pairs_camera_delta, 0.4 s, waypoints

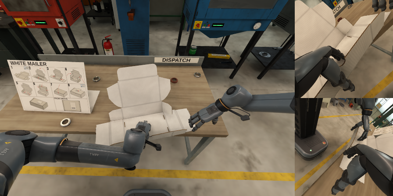R 295 142 674, 9 62 78, -98 21 -6, 96, tips 17 -13 122, 29 106 123, 6 107 124, -18 107 121. L -10 204 670, 0 67 75, -18 73 -65, 86, tips 17 3 124, 28 -94 125, 6 -104 123, -17 -97 121. Base. Head 0 50. Camera 1464, 0 -64 -77

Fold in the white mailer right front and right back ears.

R: position x=-6 y=+47 z=-47 rotation rx=-0.2 ry=-0.4 rz=-0.7 thumb thumb_x=+0 thumb_y=+0 thumb_z=+0 index index_x=+0 index_y=+0 index_z=+0 middle middle_x=+0 middle_y=+0 middle_z=+1 ring ring_x=+0 ring_y=+1 ring_z=+0 | L: position x=-1 y=+9 z=+5 rotation rx=-2.2 ry=-0.5 rz=+0.5 grip=-12 thumb thumb_x=+0 thumb_y=-7 thumb_z=-1 index index_x=+0 index_y=+3 index_z=+0 middle middle_x=+0 middle_y=+6 middle_z=+1 ring ring_x=+1 ring_y=+7 ring_z=+0 | base forward=+0 left=+0 turn_left=-0.1
